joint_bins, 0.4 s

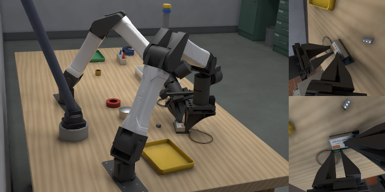R joints 24 30 88 61 91 47, 385 -120 877, 3 0 -100, 38 93 1, 19. L joints 37 30 104 7 60 55, 374 -81 884, 13 -73 -67, -6 67 -74, 0. Camera -363 -1240 1528, 42 83 -38, 90 -44 4

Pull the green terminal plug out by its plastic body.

128 118 121 136 124 128 32 128 128 128 128 128 128 0
